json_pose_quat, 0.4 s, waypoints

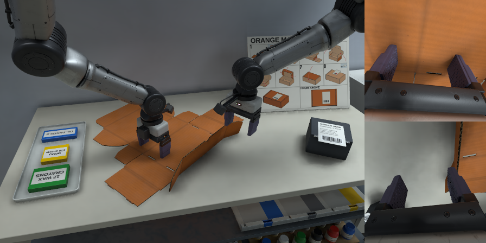R 155 -212 103, 1 0 -100, 90 44 1, 72. L 269 38 15, 0 0 -100, -90 -43 0, 90. Base. Camera -447 237 587, 77 -33 -54, -39 -92 -1
{"right": {"position": [0.155, -0.212, 0.103], "rotation": [0.002, 0.531, 0.847, 0.002], "gripper": 0.072}, "left": {"position": [0.269, 0.038, 0.015], "rotation": [0.001, 0.847, -0.532, 0.001], "gripper": 0.090}, "base": [0.000, 0.000, 0.000]}

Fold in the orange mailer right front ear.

{"right": {"position": [0.134, -0.247, 0.098], "rotation": [0.007, 0.530, 0.848, 0.008]}, "left": {"position": [0.266, 0.038, 0.005], "rotation": [0.002, 0.844, -0.536, 0.001]}}
